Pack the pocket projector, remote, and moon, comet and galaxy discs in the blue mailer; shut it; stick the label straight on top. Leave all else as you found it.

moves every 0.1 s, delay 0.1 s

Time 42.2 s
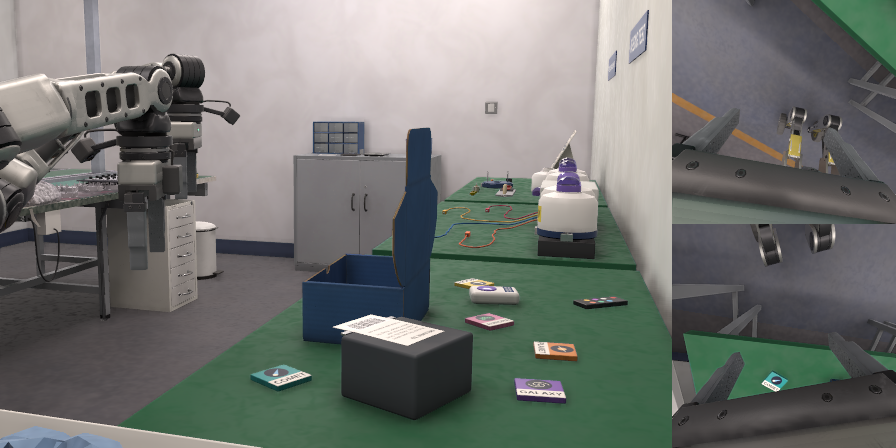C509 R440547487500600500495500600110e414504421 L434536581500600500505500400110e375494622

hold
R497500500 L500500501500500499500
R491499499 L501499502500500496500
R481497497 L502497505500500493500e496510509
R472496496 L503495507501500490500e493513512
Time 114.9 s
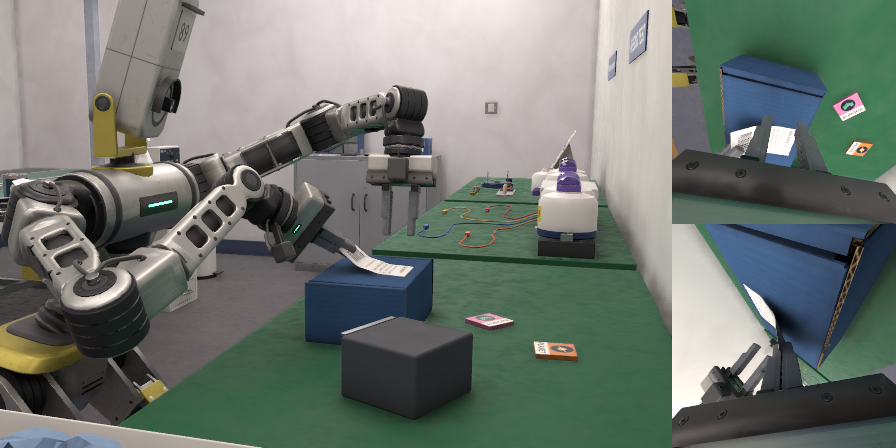C509 R508554537576549544439577519000e435556455 L528549552494598480596500471030e496506625

R498506500501500502500
hold
R500500500
hold
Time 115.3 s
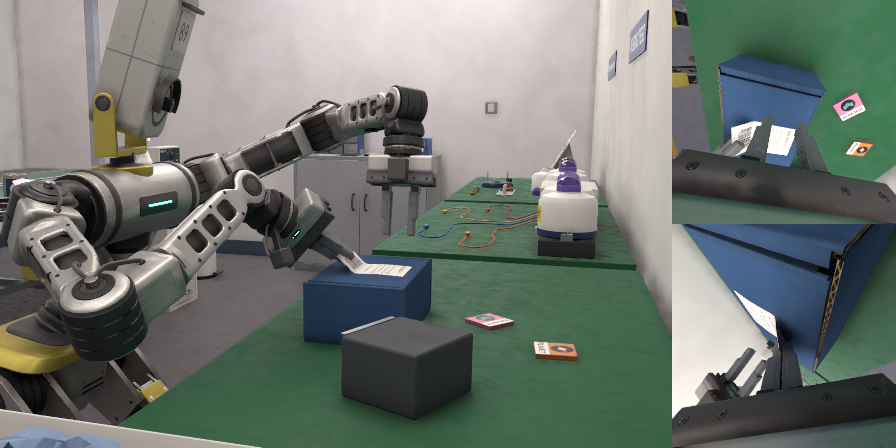C509 R507556538574550544437576519000e435557455 L528549552494598480596500471030e497506625

L499500499
L498501495
L496503488
L494507476500500501500
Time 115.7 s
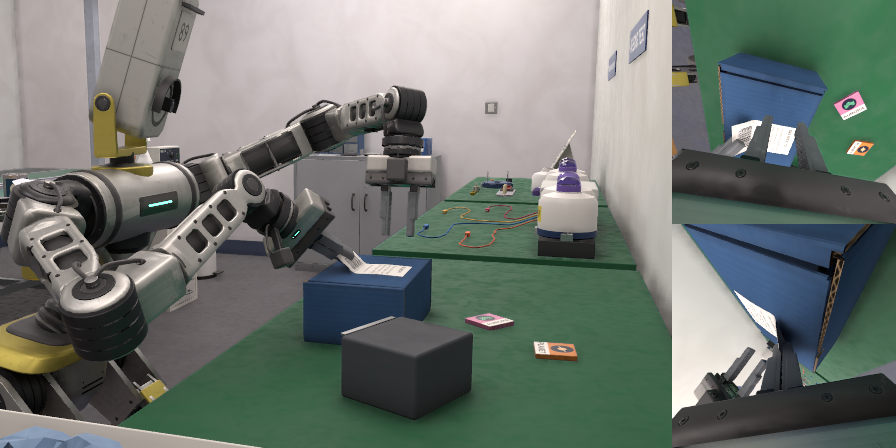C509 R507556538574550544437575519000e435557455 L527550550494598480596500471030e497506624

L491510466
L489511461500500501500
L488512463
L492514474e498502477
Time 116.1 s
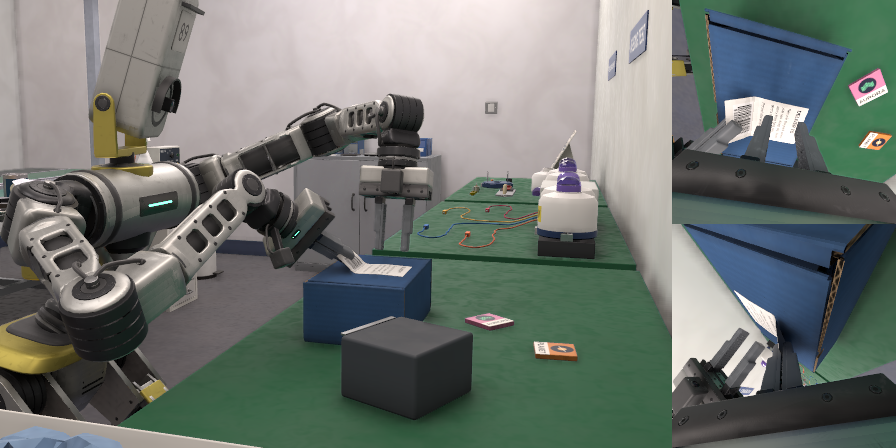C509 R507556538574550544437575519000e435557455 L523554536493598481596501471030e497508614

L496515487
L499513496
L500509499
L501505500
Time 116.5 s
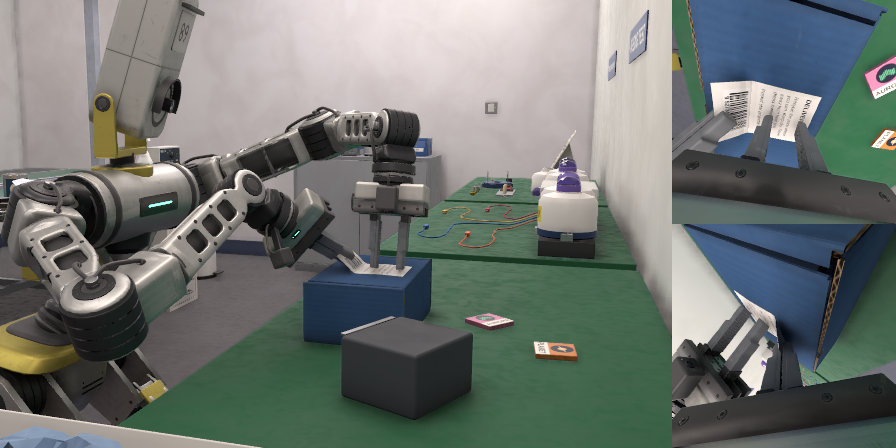C509 R507556538574550544437575519000e435557455 L521559531493598481596501471030e497509608

R500499500500500500512
R502498500 L500502500499500498500
R502496499 L500502501499500495500
R497497499 L500502500499500496500
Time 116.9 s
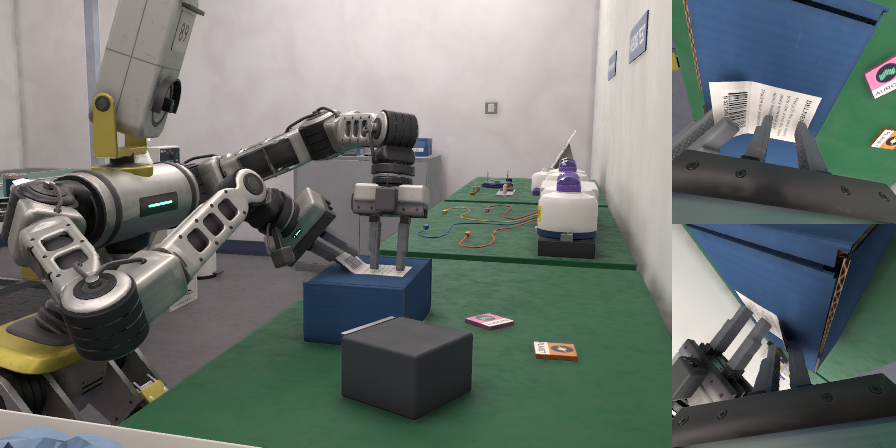C509 R508555537574550544437575519012e435557455 L521560531495598480596499471030e497509608

R491498499
R487499499
R485499497
R483497490
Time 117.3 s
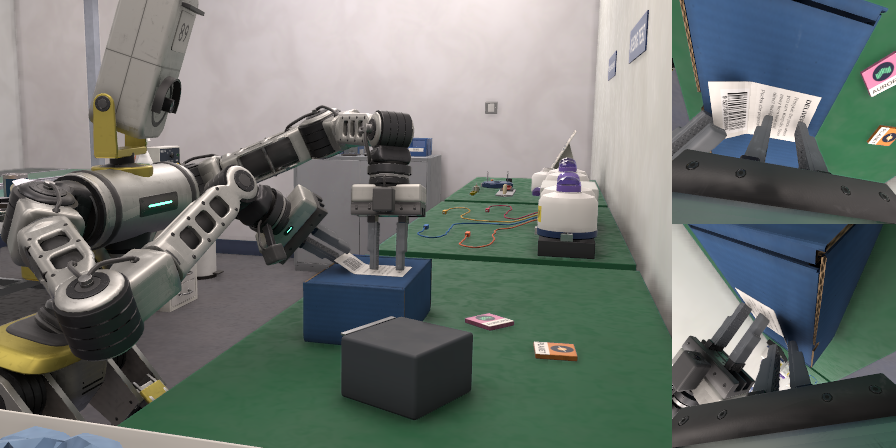C509 R503554537574550544437576519012e434557454 L521560531497598479596497471030e497509609

R483495481 L500501500
R484494473e467490481 L500495501
R487494469e463488481 L497490501
R491494475 L484488505499500499500
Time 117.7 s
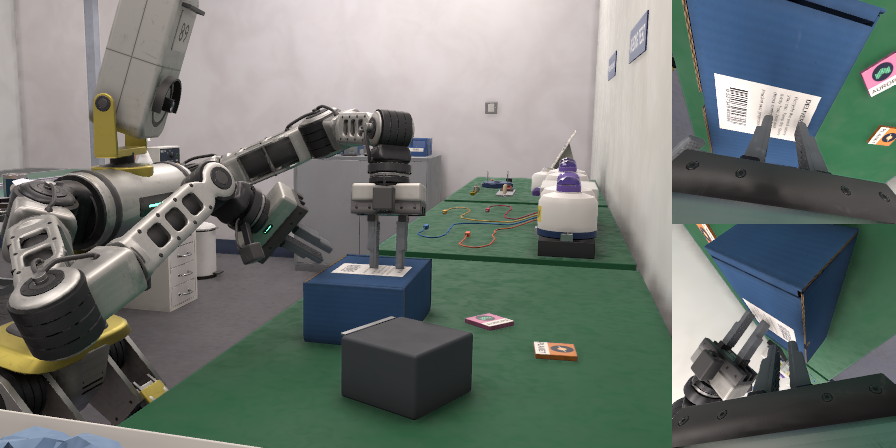C509 R497552528574550544437575519012e424554448 L521558531497598479596497471030e497508609

R494497485 L473493509499500498500
R497498494 L476502509
L486509505
L494512502
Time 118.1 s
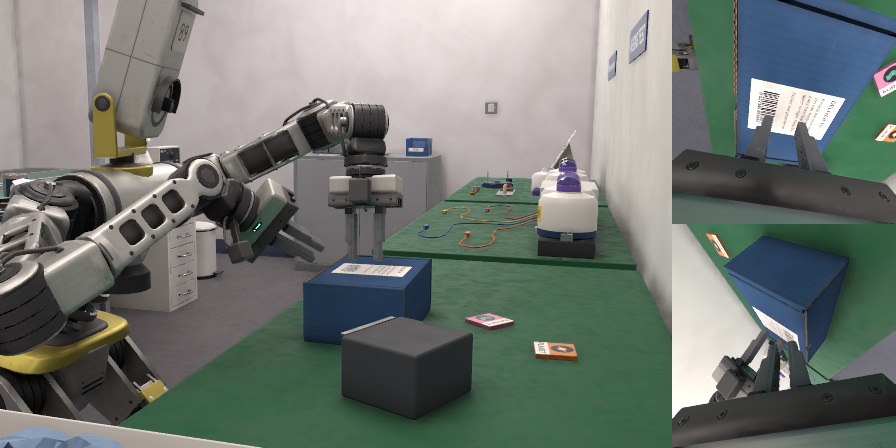C509 R494551522574550544437576519012e415552444 L512557534499598478596494471030e496505615

L498509500
L500505500
hold
L500502500
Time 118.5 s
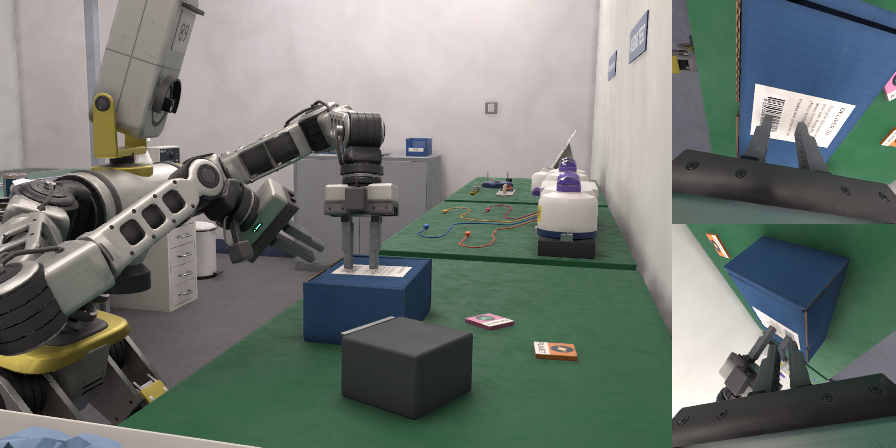C509 R494551522574550544437575519012e415552444 L511560534499598478596495471030e496506616

hold
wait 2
R500499499 L500500500
R500495496 L500494500
R500489492 L500485502500500500540
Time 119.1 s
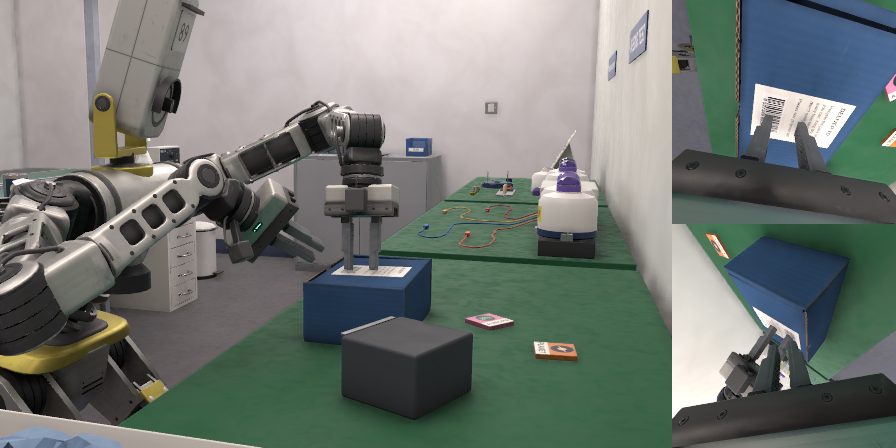C509 R494551522574550544437575519012e415552444 L511560534499598479596495471030e496506616

R500479486 L496474510500500500540
R500470481500500500540 L492467521500500500540
R500465478500500500540 L488468533500500500520
R500466478500500500540 L485474541
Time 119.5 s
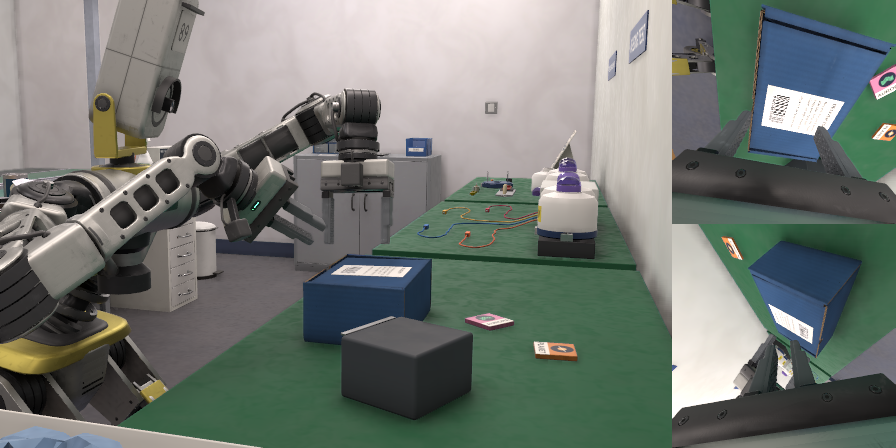C509 R494541516574551544437575519033e413548443 L509549540499598478596495471090e495502620

R500474484500500500521 L484478543e488490542
R500484490 L485480540
R500493495 L489485530
R500498498 L493491519
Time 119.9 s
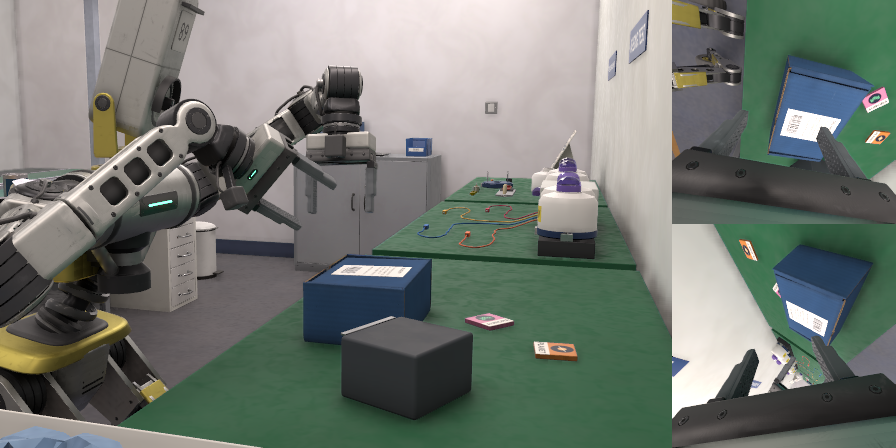C509 R494531509574551544437575519070e412544442 L503540557499598478596495471090e490498637

L497496508
L499498503
hold
hold
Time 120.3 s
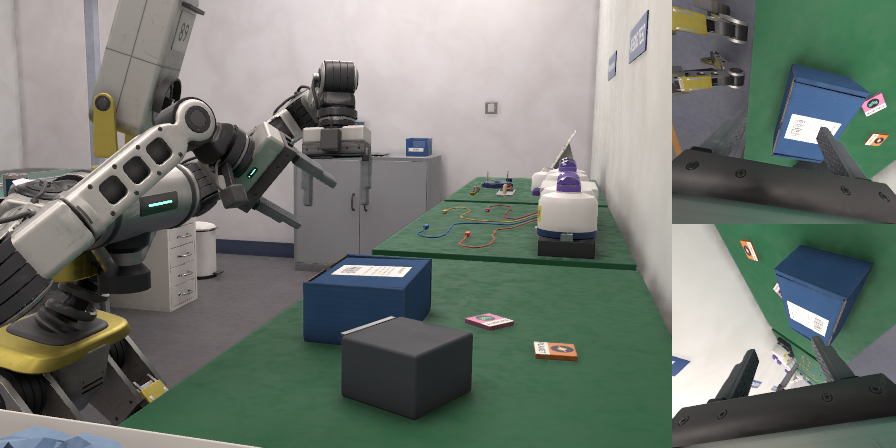C509 R494531509574551544437575519070e412543442 L502538561499598479596495471090e488498642

hold
hold
L500501499
hold
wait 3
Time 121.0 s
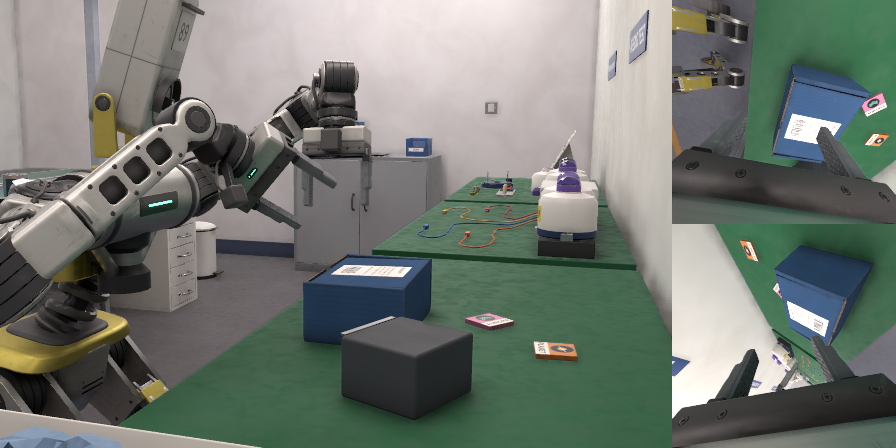C509 R494531509574551544437575519070e412543442 L502538560499598479596495471090e488498642

hold
hold
hold
hold
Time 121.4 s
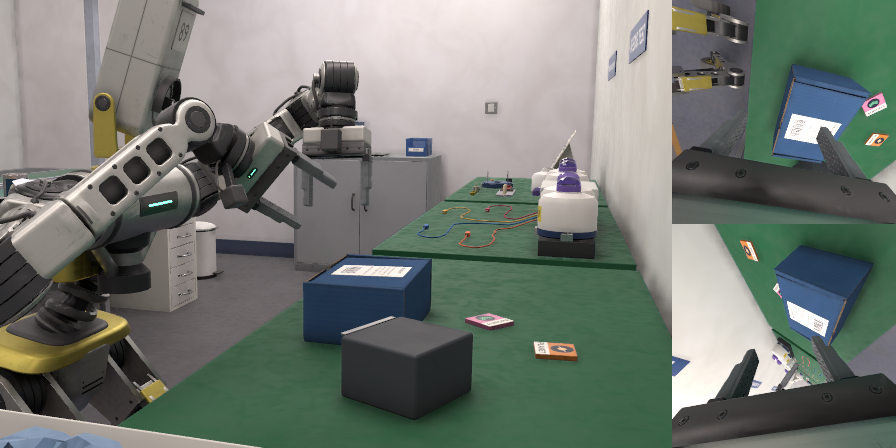C509 R494531509574551544437575519070e412543442 L502538560499598479596495471090e488498642

hold
hold
hold
hold
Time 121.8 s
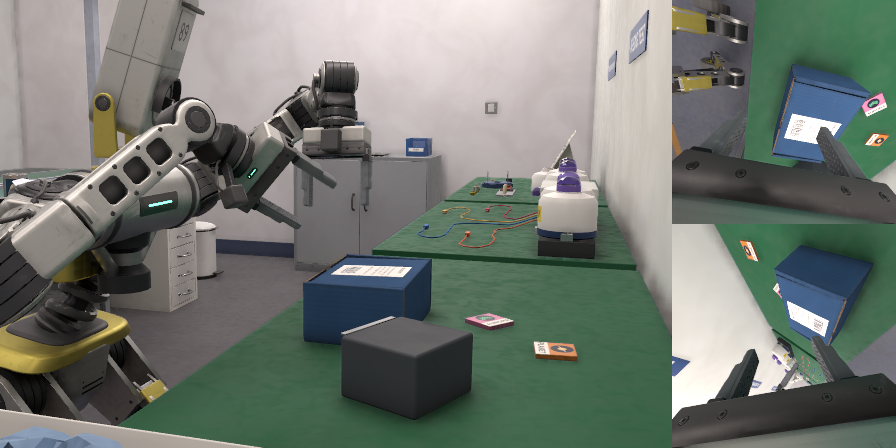C509 R494531509574551544437575519070e412543442 L502538560499598479596495471090e488498642

done
